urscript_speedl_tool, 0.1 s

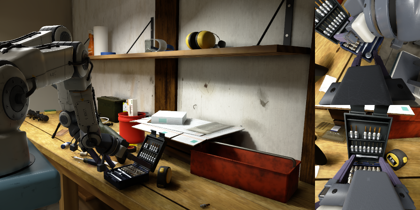R -59 368 984, 66 56 50, 60 1 -80, 75. L -179 378 954, 64 73 -23, -35 1 -94, 35. Camera 426, 0 15 99, 100 -1 0

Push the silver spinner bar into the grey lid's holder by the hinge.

speedl(in_tool([0.026, 0.070, -0.104, -0.01, -0.09, -0.03]), a=5) # right
rq_move(17) # right
speedl(in_tool([0.000, 0.000, 0.000, 0.00, 0.00, 0.00]), a=5) # left
rq_move(143) # left
